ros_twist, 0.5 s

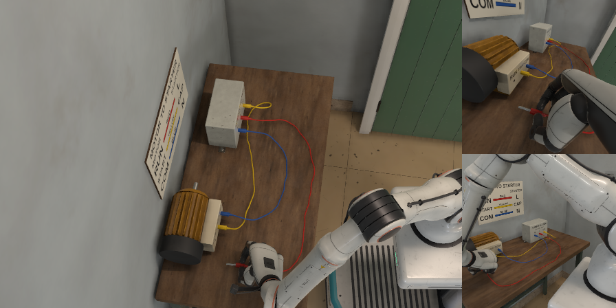R 640 92 31, 44 -11 -89, -16 -99 4, 0, tips 24 50 154, 26 79 157, 9 63 92, -15 60 81, -31 58 74. Base. Camera 550 620 1848, 6 -45 -89, -100 -2 -6

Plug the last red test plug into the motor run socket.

twist: {linear: {x: 0.020, y: -0.114, z: 0.058}, angular: {x: -0.45, y: -0.40, z: -0.07}}
gripper: {position: 0.000}
thumb: {thumb_x: 0.002, thumb_y: 0.008, thumb_z: -0.003}
index: {index_x: 0.001, index_y: -0.007, index_z: -0.003}
middle: {middle_x: 0.000, middle_y: 0.003, middle_z: -0.003}
ring: {ring_x: 0.000, ring_y: 0.002, ring_z: -0.003}
little: {little_x: -0.001, little_y: 0.001, little_z: -0.002}
cmd_vel: {linear: {x: 0.000, y: 0.000}, angular: {z: 0.000}}
